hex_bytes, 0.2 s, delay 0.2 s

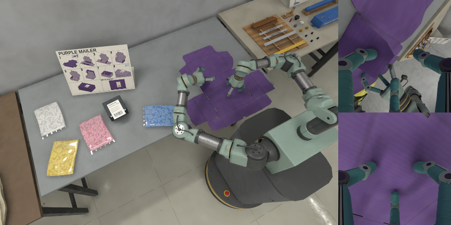R 422 1161 726, 0 100 0, 44 0 -90, 73, tips 0 -44 146, 39 23 145, -38 22 146. L 241 1076 772, 66 54 53, -35 -40 85, 72, tips 0 45 147, 38 -21 147, -38 -22 146. Base. Camera 1978, 0 90 43, 100 0 0

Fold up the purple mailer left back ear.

8008008008008008007CC8008008008008008007E78038148197BC8F98218418047F6800800800800800800800800800800800800
